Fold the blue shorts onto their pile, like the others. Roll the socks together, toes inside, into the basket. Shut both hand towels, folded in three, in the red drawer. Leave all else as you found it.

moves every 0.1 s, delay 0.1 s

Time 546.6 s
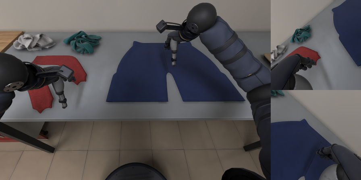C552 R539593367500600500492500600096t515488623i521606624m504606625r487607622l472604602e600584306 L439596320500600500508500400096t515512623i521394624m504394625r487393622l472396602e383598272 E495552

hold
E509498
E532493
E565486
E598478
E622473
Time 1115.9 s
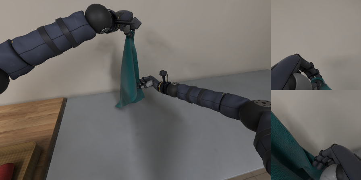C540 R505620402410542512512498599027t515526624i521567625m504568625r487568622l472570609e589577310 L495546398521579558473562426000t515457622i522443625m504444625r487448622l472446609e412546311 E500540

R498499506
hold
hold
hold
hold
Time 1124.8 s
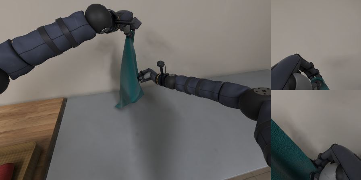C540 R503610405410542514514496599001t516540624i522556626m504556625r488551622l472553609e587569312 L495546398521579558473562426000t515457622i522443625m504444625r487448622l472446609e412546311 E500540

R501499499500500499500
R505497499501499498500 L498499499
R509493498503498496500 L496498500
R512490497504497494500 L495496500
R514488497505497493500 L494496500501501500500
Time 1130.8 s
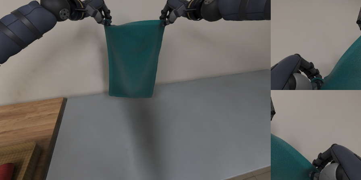C540 R531537404471574560467433567001t517540624i522557626m504556625r488550622l472552609e588506289 L469537404529575560467567433000t515457622i522443625m504444625r487448622l472446609e398546303 E500540

hold
hold
hold
hold
hold
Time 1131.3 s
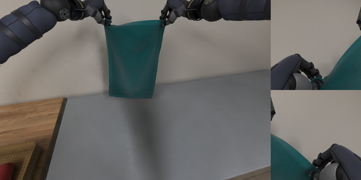C540 R531537404471574560467433567001t517540624i522557626m504556625r488550622l472552609e588506289 L469537404529575560467567433000t515457622i522443625m504444625r487448622l472446609e398546303 E500540

hold
hold
hold
hold
hold
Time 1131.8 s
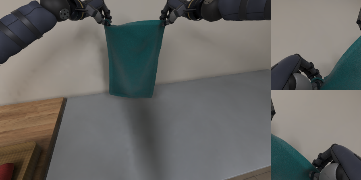C540 R531537404471574560467433567001t517540624i522557626m504556625r488550622l472552609e588506289 L469537404529575560467567433000t515457622i522443625m504444625r487448622l472446609e398546303 E500540

hold
hold
hold
hold
hold
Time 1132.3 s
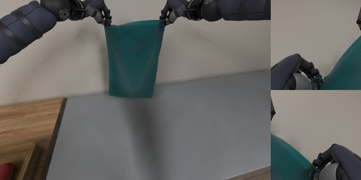C540 R531537404471574560467433567001t517540624i522557626m504556625r488550622l472552609e588506289 L469537404529575560467567433000t515457622i522443625m504444625r487448622l472446609e398546303 E500540

hold
R500504500 L500506499
R500509499 L500514499
R500515498 L500521498
R500517496 L500525496
R500521492 L500527493
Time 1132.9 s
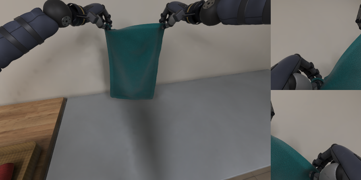C540 R531542404471575560467433567001t517540624i522557626m504556625r488550622l472552609e590509290 L469544404529575560467567433000t515457622i522443625m504444625r487448622l472446609e395551302 E500540

R501523489499500499500 L499527489499500500500
R501524483498500499500 L500525482498500501500
R500524478497500499500 L500524478498500501500e487507490
R500524475497500499500e511499492 L500524476497500501500e486508489
R500524475497500499500e514502494 L500524475497500502500e487510489
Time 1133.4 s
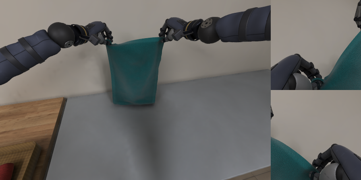C540 R531555395472577557466436569001t517540624i522557626m504556625r488550622l472552609e595509287 L469558395529576558467565431000t515457622i522443625m504444625r487448622l472446609e389557298 E500540

R500524476497500498500e515505495 L500524476497500502500
R501525478497500498500e514508495 L500525478497500502500
R500523478497500499500e514510496 L501524478497500501500
R500523477497500499500e515512497 L500524478496500501500
R500523477497500498500e516514498 L500523478496500502500
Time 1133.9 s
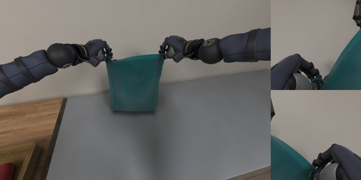C540 R531568382474580554465440572001t517540624i522557626m504556625r488550622l472552609e604515284 L469572382526580554465560428000t515457622i522443625m504444625r487448622l472446609e383563292 E500540

R500523477497500498500e516516498 L500523477497500502500
R500523477497499499500e517518498 L500523477497500502500
R500524476496499499500e517520498 L500523478497501502500
R500523477496500498500e516522499 L500523478497501501500
R500523477497500498500i499488496e516524499 L500524477496500501500
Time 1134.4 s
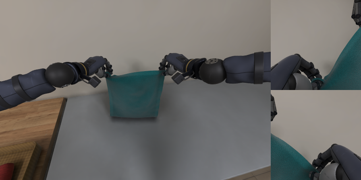C540 R531582369476584549463446576001t517540624i522557626m504556625r488550622l472552609e613526284 L469585370524584549463555425000t515457622i522443625m504444625r487448622l472446609e379568287 E500540

R500523477497500499500e514525499 L500524478496500502500
R500524478497500499500e514526499 L501523478497500502500
R500524478496500498500m501496498r500499500e512526499 L500524478496500502500
R500524478495500498500i498488495e509522499 L500524478495500502500
R500524478495500498500e506516499 L500524478495500503500
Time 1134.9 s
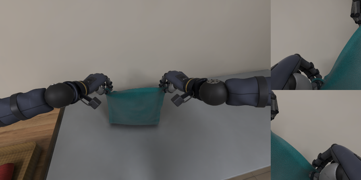C540 R531595356479588543462452579001t517540624i522557626m504556625r488550622l472552609e620539283 L469599357521588543462548421000t515457622i522443625m504444625r487448622l472446609e376572282 E500540

R500524479495500497500t500517494e505512500 L500524478495500503500
R500525479495499497500e505516500 L500524479495500502500
R500525479495499498500e504516500 L500525479495500502500
R500524479495500498500 L500525479495500503500
R500524479495500497500l500499500 L501525479495500503500
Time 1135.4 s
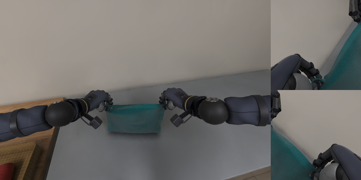C540 R531609344483592534459462583001t517541624i521557626m504556625r488549622l472552609e622547284 L469613345517592535460539417000t515457623i522443625m504444625r487448622l472446609e375576279 E500540

R499526480494500497500 L500526480494500503500
R499526481494500497500 L500526480493500503500
R500526482494500497500e501517503 L500526481493500503500
R500526483494500497500 L501526482494501503500
R501524484494500497500 L501524483494500503500
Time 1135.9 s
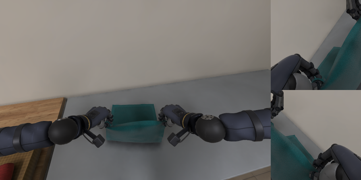C540 R531624333488596524458473587001t517541624i521557626m504556625r488549622l472551609e621555286 L469627333512596524458527413000t515457623i522443625m504444625r487448622l472446609e375581278 E500540

R500521486494500497500 L500521485495500503500
R500518489495500498500 L500518488496500503500
R500513492497500499500 L499513492496500502500e502501502
R500507495 L500507496
hold
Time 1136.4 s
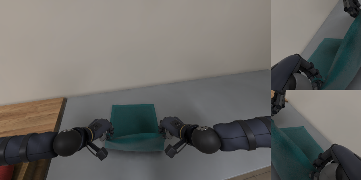C540 R531634327492598516457482588001t517540624i521557626m504556625r488549622l472551609e620559288 L469637327508598516457517411000t515457623i522443625m504444625r487448622l472446609e376584278 E500540

L500500499
hold
hold
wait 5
R500502504499500499500 L499502503
R500505509498500499500 L499504506499500501500
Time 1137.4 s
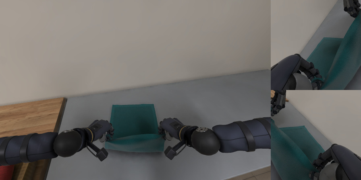C540 R531634327492599515457483589001t517540624i521557626m504556625r488549622l472551609e619559289 L469638327508598516457517412000t515457623i522443625m504444625r487448622l472446609e376584279 E500540

R499507513498500499500 L498507510498500501500
R498509516498500499500e491497510 L498508513497500501500
R499511518497500498500e488496512 L498510514497500502500
R499513519497500498500e489496512 L497511515497500502500
R499513520497500499500e488501511 L497511516497500502500
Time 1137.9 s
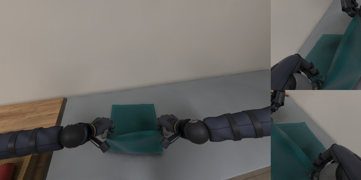C540 R530640336495599511457488589001t517540624i521557626m504556625r488549622l472551609e614557294 L469642333505599510456512411000t516457623i522443625m504444625r487448622l472446609e379584282 E500540

R499514520497500499500e488502511 L497512517497500502500
R499515519498500498500 L498513517
R499515519498500498500e490509509 L498513517498500501500
R499516519498500499500e493512507 L497514516497500501500
R500516518498500499500e491509508 L498514516498500502500
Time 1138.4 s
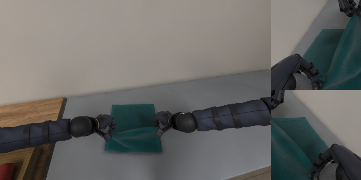C540 R529648346497600506456494590001t517540624i521557626m504556625r488549622l472551609e608560300 L468649342503600505456506410000t516457623i522443625m504444625r487448622l472446609e383585286 E500540

R500517517497500499500e488506509 L498515516498500502500
R500518516497500498500 L498516515497500502500
R499518515497500498500 L498516515496500502500
R499519514496500498500e486509509 L498518513496500502500
R500519513496500498500e488512507 L498517511496500502500
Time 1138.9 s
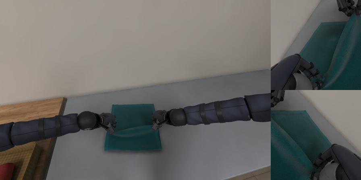C540 R529657354500600499456501590001t517540624i521557626m504556625r488549622l472551609e601564305 L467658350500600499456499410000t516457623i522443625m504444625r487448622l472446609e388587291 E500540

R500517511496500498500e489509506 L499516510496500503500
R500514508497500498500e489506506 L499513508497500502500
R501511506498500498500e491503505 L499510505498500501500
L498505503
R500501501 L498502501500499501500
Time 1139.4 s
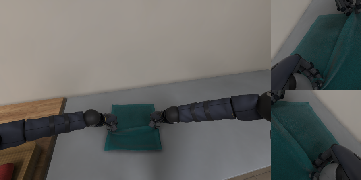C540 R529664358503600494456507590001t517540625i521557626m504556625r488549622l472551609e595567308 L467664354498600494456493411000t516457623i522443625m504444625r487448622l472446609e392588294 E500540

hold
hold
R502500500
R503500500t500513495i500490497m500498499r500502500l500502500 L498501499t501492497i498507498m500502499r500499500l500499500
Rt499501498i500499499m500503500r500508500l499507500 L497500499t500503500i499500499m500497500r500493500l499493500
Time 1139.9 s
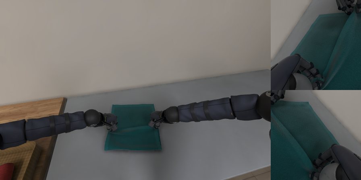C540 R529664358503600494456507590001t517540625i521557626m504556625r488550622l472552609e596567308 L467664354497600494456493410000t516457623i522443625m504444625r487448622l472446609e392589294 E500540

R503500500t498496499i500501499l500509500 L497500500t499509501i499497500m500496500r500492500l500493500
R503500501t498487500i500509499m500510501r500510500l500511500 L497500503t499516502i500491500m500490501r501492499l500490500
R501500503t498492501i500505500m500504501r500506500l500506500 L499500505t499510502i500494501m500496501r500495500l501494500
R500500503t500489500i500510500m500509500r500511500l500510500 L501500505t500510501i500491500m500492500r500490500l500491500
R499499503t500496500i500504500m500503500r500506500l501506500e501502499 L501500505t500503500i500497500m500497500r500494501l501495500
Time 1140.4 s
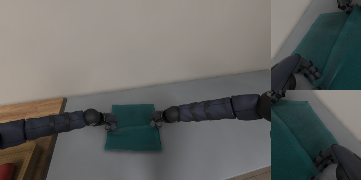C540 R530664359503600494456507590020t515529624i521564625m504564625r488563622l472565609e595567308 L466664355497600494457493410021t515471625i521435626m504436626r487436621l472434609e392588295 E500540

R499498503t500493500i500507500m500507500r500509500l501509500 L500498506t500507500i500494500m500493500r500492500l500492500
R500497503t500497500i500503500m500503500r500504500l500504500 L500496505t500502500i500498500m500498500r500497500l500497500
R500496503t500494500i500506500m500506500r500507500l500506500 L500495505t500507500i500494500m500494500r500494500l500494500
R500495503t500497500i500503500m500503500r500503500l500503500 L500495506t500503500i500498500m500498500r500498500l500498500
R500495503t500494500i500506500m500506500r500506500l500506500 L500496506t500507500i500494500m500494500r500494500l500494500
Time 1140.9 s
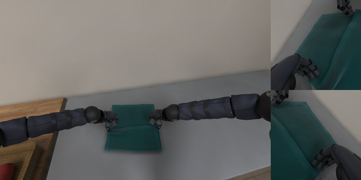C540 R530663361503600494456507590035t515522624i521572625m504572625r488573622l472574609e595567308 L466663358497600494456493410034t515478625i521428625m504428626r488428622l472426609e393588296 E500540

R500496504t500496500i500503500m500503500r500503500l500503500 L500496505t500503500i500498500m500497500r500497500l500497500
R500496504t500494500i500506500m500506500r500506500l500506500 L500495505t500506500i500494500m500494500r500494500l500494500
R500496503r500504500 L500496505
L500498503
R500499500
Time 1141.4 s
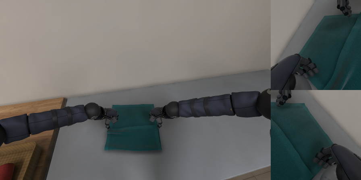C540 R530661363503600494456507590049t515515624i521579625m504579625r487580622l472582609e595565308 L466661361497600494457493410049t515485625i521421626m504421626r487421622l472419609e394587297 E500540

Lr500499500
hold
R500499500i500499500m500499500r500499500l500499500 L500499500r500501500
R500493503e502499499 L500493503t500499500r500501500e500493503
R500487508t500501500i499500500m499500500r500498500l500498500e504500498 L500487508i500501500m500501500r500502500l500502500
R500481514t501506500i500498500m500499500 L500481514t500494499i500503499m500502499
R500479519t500503500i500497500m500497500r500498500l500498500 L500479519t500497500i500503500m500503500r500502500l500502500
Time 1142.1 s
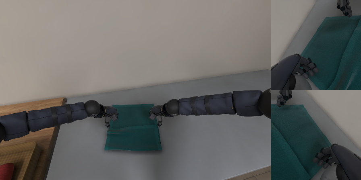C540 R530656365503600494456507590049t515515624i521579625m504579625r487579622l472580609e596563308 L466657364497600494456493410048t515485625i521422625m504422626r487422622l472420609e395583299 E500540

R499486523500503500500t500504500m500498500r500498500 L500485523500497500500t500495500m500502500
R499496525500506501500t500501500i500498500m500497500r500498500l500498500 L499496525500494500500t500499500i500502500m500502500r500502500l500502500
R499500526501508501500t500504500i500498500m500499500r500498500 L499500527501492500500t500496500i500502500e515498510
R499501528502509500500t500501500i500498500m500498500r500498500l500498500 L499501528502491499500t500501500i499500500r500502500l500502500
R499502530502509500500t500504500i500497500 L500502530502491499500t500496500i500502500m500501500
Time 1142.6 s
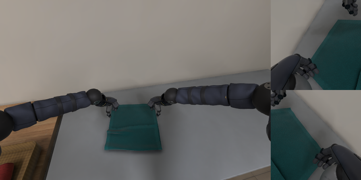C540 R529652379502600494465506594040t515520624i521575625m504576625r488576622l472578609e588564312 L466652377498600494465494406039t515479624i521425625m504425625r488424622l472422609e402582304 E500540

R498504531501509500500t500500501i500498500m500497500r500498500l500498500e476508508 L499504531501491500500t500501500i501500500m499500500r500502500l501502500
R497504534501509500500t500504500i500498500m500499500 L499505534501491500500t500496500i500502500m500501500
R497506534501509500500t500499500m500498500r500498500l500498500 L499507534501491500500t500501500i500502500m500502500r500502500l500502500
R498506527501507500500m500499500 L499507527501493500500t500496500m500501500l500501500
R499505519502505500500 L499505518502496500500t500501500m500502500
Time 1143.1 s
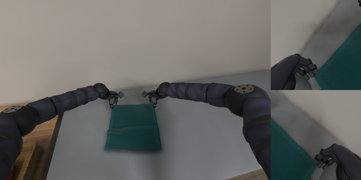C540 R528654395501600495480505598035t515523625i521572625m504573625r488573622l472576609e576570315 L465655394499600495480495402036t515477624i521427625m504426625r488426622l473425609e414584310 E500540

R499502510 L499502509501498500500m500501500
hold
R500500500500500500500
hold
hold
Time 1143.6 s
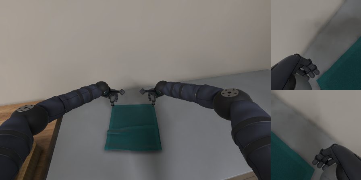C540 R528656400501600496485504599036t515521624i521572625m504572625r488573622l472575609e571574316 L465656399500600496484496401035t515478624i521428625m504427625r488427622l472425609e419585311 E500540

L501498491501499500500
L501496481t500499500r500501500l500501500
R500499499 L502495469501499500500m500501500
L503495460501498500500m500499500l500501500e469496487
L503496456502497500500t500496499i500502500m500501500e470497486
